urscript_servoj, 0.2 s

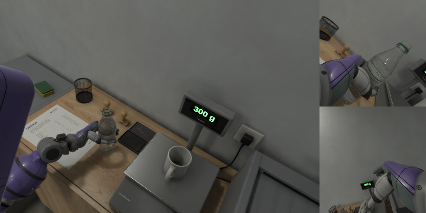R joints 30 72 82 125 -68 86 -113, 297 -319 508, 46 75 -48, 88 -31 36, 96, tips 15 -12 123, 21 106 124, 4 106 125, -13 107 122. L joints 35 13 -2 112 42 -35 60, 586 115 121, 49 -86 -14, -87 -50 0, 29, tips 15 -21 123, 20 -66 124, 4 -63 125, -13 -70 121. Torso joints 377. Camera 196 -206 792, 66 28 -70, 53 -83 16
servoj([0.5194, 1.2585, 1.4295, 2.1784, -1.1941, 1.4950, -1.9745]) # right
rq_move(0) # right
set_thumb([0.015, -0.012, 0.123]) # right
set_index([0.021, 0.106, 0.124]) # right
set_middle([0.004, 0.106, 0.125]) # right
set_ring([-0.013, 0.107, 0.122]) # right
servoj([0.6023, 0.2224, -0.0367, 1.9525, 0.7343, -0.6134, 1.0458]) # left
rq_move(178) # left
set_thumb([0.015, -0.021, 0.123]) # left
set_index([0.020, -0.066, 0.124]) # left
set_middle([0.004, -0.063, 0.125]) # left
set_ring([-0.013, -0.070, 0.121]) # left
set_torso([0.377])

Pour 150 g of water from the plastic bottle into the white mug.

servoj([0.5194, 1.2560, 1.4301, 2.1791, -1.1937, 1.4965, -1.9754]) # right
servoj([0.6846, 0.2115, -0.0568, 2.0830, 0.5083, -0.7974, 1.2370]) # left
rq_move(218) # left
set_thumb([0.017, -0.036, 0.120]) # left
set_index([0.021, -0.057, 0.123]) # left
set_middle([0.004, -0.057, 0.122]) # left
set_ring([-0.013, -0.067, 0.120]) # left
